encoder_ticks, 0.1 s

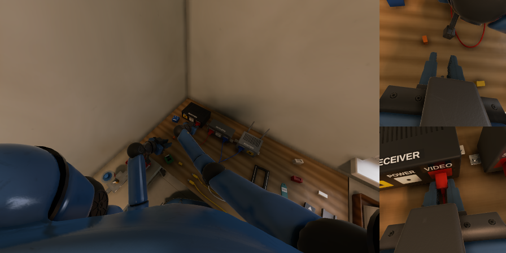R joints -40 34 48 -50 -67 81, 651 53 33, 68 -35 -64, -46 -89 0, 19. L joints 19 -16 126 37 -79 -50, 450 200 103, 61 -42 -67, -57 -82 0, 23. Torso joints 672. Base. Camera 103 11 789, 58 9 -81, 15 -99 0
1597,2438,2592,1479,1282,2971,19,2259,1867,3485,2471,1144,1482,23,672,0,0,2048

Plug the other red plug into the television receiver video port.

1596,2434,2601,1480,1278,2968,31,2259,1867,3486,2471,1144,1481,23,672,0,0,2048
